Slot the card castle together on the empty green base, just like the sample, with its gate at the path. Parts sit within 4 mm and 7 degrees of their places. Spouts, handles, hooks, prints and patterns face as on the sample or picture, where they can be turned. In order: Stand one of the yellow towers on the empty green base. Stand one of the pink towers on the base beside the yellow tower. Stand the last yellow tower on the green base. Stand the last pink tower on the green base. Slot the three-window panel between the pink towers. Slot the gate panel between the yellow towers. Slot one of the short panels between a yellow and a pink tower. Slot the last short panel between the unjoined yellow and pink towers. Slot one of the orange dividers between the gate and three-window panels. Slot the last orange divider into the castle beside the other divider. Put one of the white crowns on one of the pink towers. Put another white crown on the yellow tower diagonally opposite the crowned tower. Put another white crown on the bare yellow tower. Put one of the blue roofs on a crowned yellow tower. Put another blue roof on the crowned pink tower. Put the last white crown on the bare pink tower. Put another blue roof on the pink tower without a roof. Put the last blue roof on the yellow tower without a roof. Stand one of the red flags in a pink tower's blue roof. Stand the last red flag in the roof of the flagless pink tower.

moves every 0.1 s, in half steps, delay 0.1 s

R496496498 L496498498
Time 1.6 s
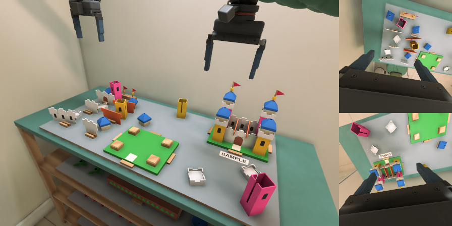C530 R542533367500600500411500545110e577493246 L422526437500600500589500455110e319405396

R496492498 L496494498
R498482499e498492514 L496484498e515500509
R498468499e498476514 L496470498e515484509
R496456498e498466514 L496456498e515474511
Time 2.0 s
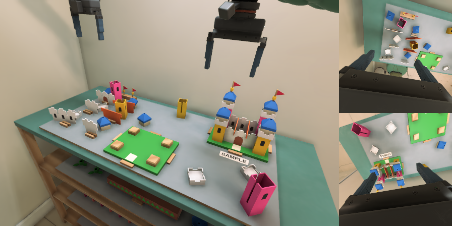C530 R542532367500600500411500545110e577492246 L422525437500600500589500455110e319404396

R496448498e497462516 L496448498e513470510
R496442498e497458516 L496444498e512468508
R496450498e497462516 L498450499e514472509
R498458499e497466516 L498458499e515476509
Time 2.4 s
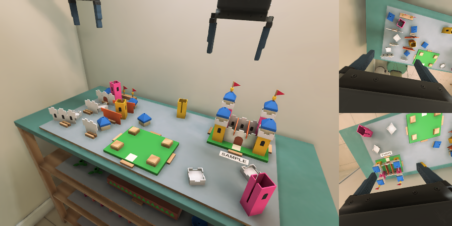C530 R542520367500600500411500545110e577482246 L422513437500600500589500455110e318394396

R497460501e497468516 L498462499e515476509
R498462499e495470515 L498464499e515478511
R496460498e496468514 L496460498e515474511
R496454498e497462516 L496454498e515470509
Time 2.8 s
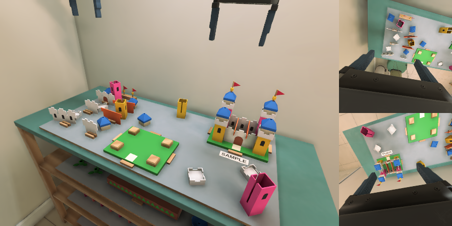C530 R542513367500600500411500545110e577474246 L422506437500600500589500455110e318386396

R495452497e497462516 L496454498e515470509
R496454498e497464516 L496456498e515472509
R498458499e497466516 L496458498e515474509
R496464498e497470516 L496466500e516478512
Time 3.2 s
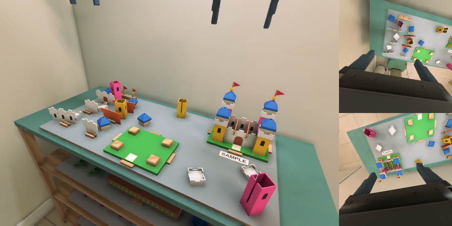C530 R542502367500600500411500545110e577464246 L422495437500600500589500455110e318377396

R496472498e495472515 L496474500e520480514
L496484498
R498494499 L496496498
hold
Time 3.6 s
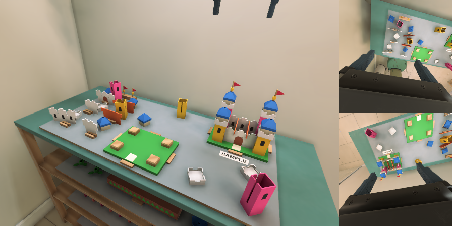C530 R542499367500600500411500545110e577458246 L422491437500600500589500455110e319370396

hold
hold
R495502497500500500460 L497504496500500500460e510524516
R495508496500504500460 L497512496500500500460e508536521
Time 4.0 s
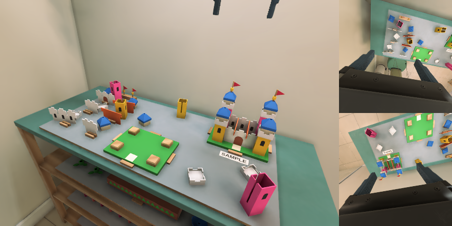C530 R542498367500600500411500545110e577458246 L422492437500600500589500455110e319370396

R500502491500522500460 L506512492500494500460e510544525
R502492481501540498460 L520516485500490500460e513552528
R505500471501560498468 L531546477501486498468e521580541
R508520464500578500500 L537580473501482498500e527610550
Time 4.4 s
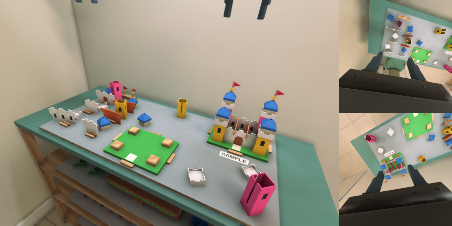C530 R543499365500600500419500559066e577458244 L425495435500600500591500458066e318377400

R506532463500584500500 L537604473500482500500e543614549
R505536465500586500500 L538610476500482500500e569588537
R507542461500588500500 L540614472501480498500e582570527
R511546457500588500500 L541614469501482498500e586570523
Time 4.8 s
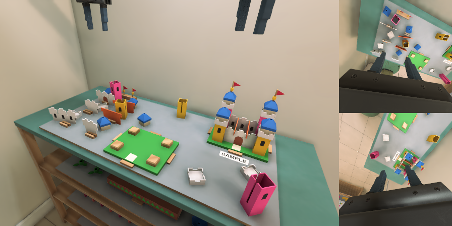C530 R545507357500600500477500597053e577460235 L434520429499600500596500473053e325396408

R512546455500590500500 L542614467501482498500e588574519
R510546456500588500500 L539612469501482498500e584576515
R506550459500588500500 L535618472500484500500e583586512
R506550463501588498500 L531618477500486500500e580594509
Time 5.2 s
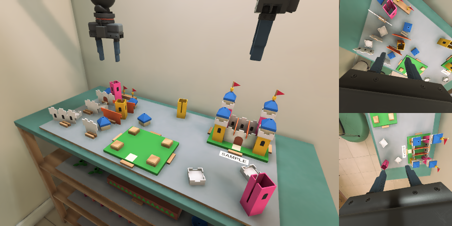C530 R548519347500600500544500590053e577463225 L444546422500600500599500487053e342409412

R506550463501588498500 L526610481501486498500e547614509
R508552460500590500500 L520602485501488498500e511644510
R507552461502590501500 L511582490e491642505
R508552460500588500500 L503562493501496498500e492618498
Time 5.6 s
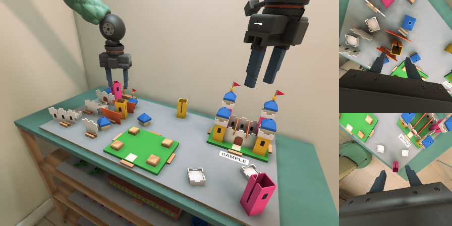C530 R551531339500600500591500542053e577465216 L450570418500600499600500496053e351433414

R509556458500590500500 L500544496e495590496
R512552459501588498500 L498520499e500554496
R511560457500590500500 L499514497e504540495
R511560459500590500500 L498504499
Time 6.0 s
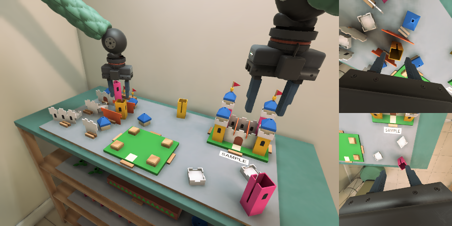C530 R553542331500600500599500484053e575467207 L451579418500600500600500497053e347450414

R509560462500588500500 L497498501
R507562461500588500500
R506560463501582498500
R506558468501574498500
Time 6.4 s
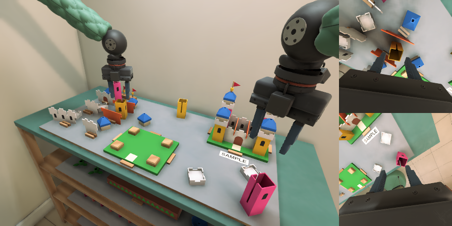C530 R556559321500600500560500420053e574469201 L451580418500600500600500497053e347451414

R506554474500558500500
R503550479500542500500
R501538487500524500500
R499524497
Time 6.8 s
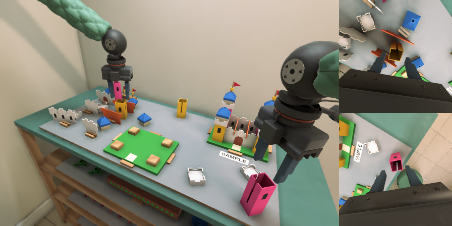C530 R557571316500600500524500403053e573472198 L451580418500600500600500497053e347451414

R497512501
R496504500
hold
hold
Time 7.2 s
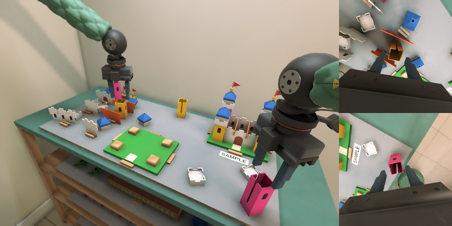C530 R558574316500600500523500403053e572473198 L451580418500600500600500497053e347451414

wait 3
R496494498 L496496498
R495494497 L495494497
hold
hold
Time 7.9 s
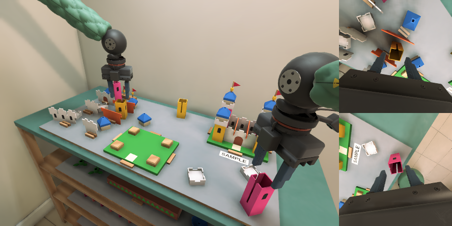C530 R557574316500600500523500403053e572473198 L451579418500600500600500497053e346451414

R498506499 L498508499
R499518497 L498520499502502501500
R499534497 L496536498
R499542497 L498544499500500500500
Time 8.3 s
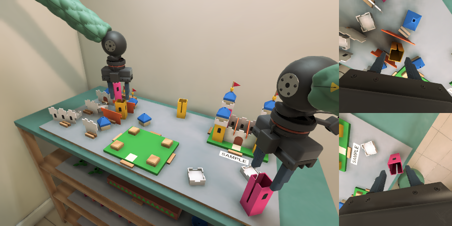C530 R557576316500600500523500403053e572474198 L451582418500600500600500496053e347453414

R497536496e498522523 L498538499e526534492
R496520500 L498522499
R497506501 L496508498
R497500496
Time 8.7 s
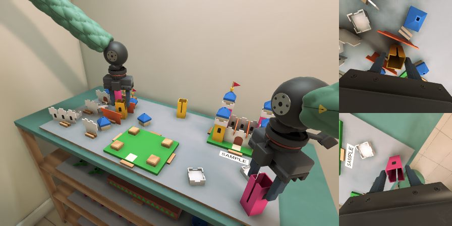C530 R557584316500600500523500403053e571477200 L451590418500600500600500496053e350458413

hold
hold
hold
L498498499500500500481
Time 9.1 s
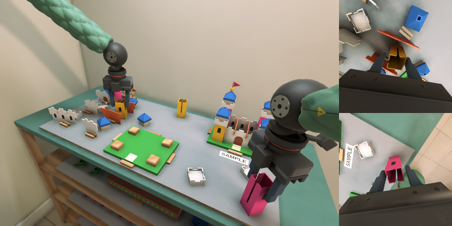C530 R557584316500600500523500403053e571477200 L451590418500600500600500496053e349458413

hold
hold
hold
L496494498
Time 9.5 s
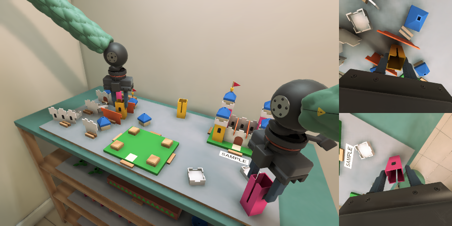C530 R557584316500600500523500403053e571477200 L451591418500600500600500496037e350458413

L496478498
L498458495
L504430486500502500500e505468504
L513408473500506500500e506450505
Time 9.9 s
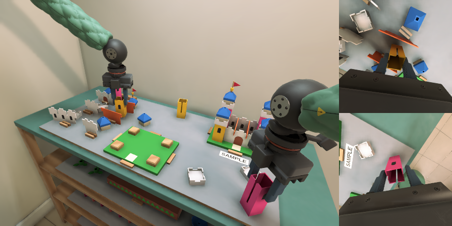C530 R557584316500600500523500403053e571477200 L451586417500600500600500497036e348455413

L532404446500510500500e523452502
L548420416500514500500e543466498
L560452396500518500500e572486492
L566482387499520502500e588506486
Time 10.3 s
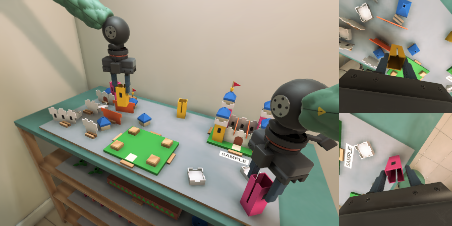C530 R557584315500600500523500403053e571477200 L458567406500600501599500489036e351443414

L571502381500520500500e600518480
L569518380500520500500e602530475
R496496500 L566524383498520499500e600540470
L566524383498520499500e603542464
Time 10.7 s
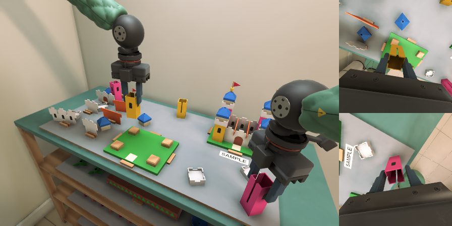C530 R558585316500600500523500403053e571478200 L473567381499600501597501474036e370445410

L559526393500518500500e597540462
L554526404500518500500e590544458
L544526421501514498500e572538463
L531524444499510497500e554532470
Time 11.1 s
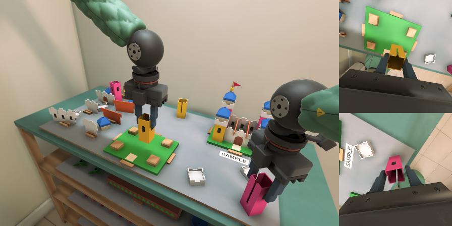C530 R557585316500600500523500403053e571477200 L486573360499600500593501462036e390452403

L514524469e532534479
L502518492
L496512500
L496506500
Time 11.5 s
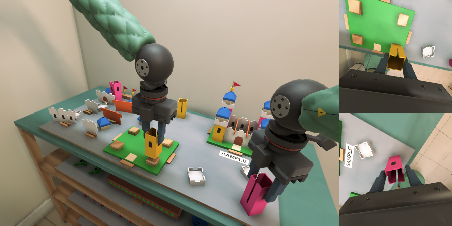C530 R557584316500600500523500403053e571478201 L492579349500600500590500456036e397457399

hold
hold
hold
L498496499
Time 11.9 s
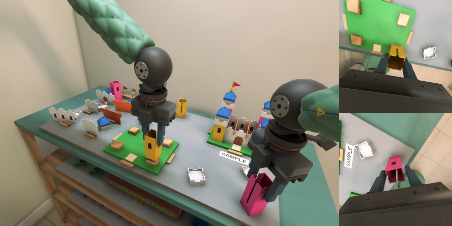C530 R557584316500600500523500403053e571478200 L492581349500600500590500456036e397458399

hold
hold
hold
L496502494499500502500
L496510489496500503500
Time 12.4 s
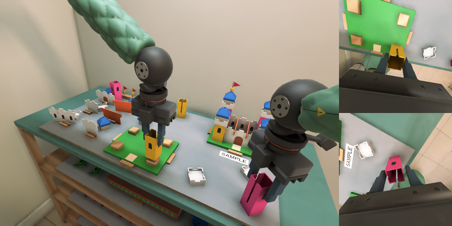C530 R557584316500600500523500403053e571478200 L492581349500600500590500456036e397457399

L497518492
L496524498
L496522498
L496524500
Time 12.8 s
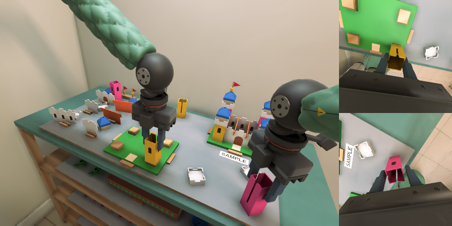C530 R557584316500600500523500403053e571478200 L492584348499600498590500456036e397461398

L497524501
hold
hold
hold
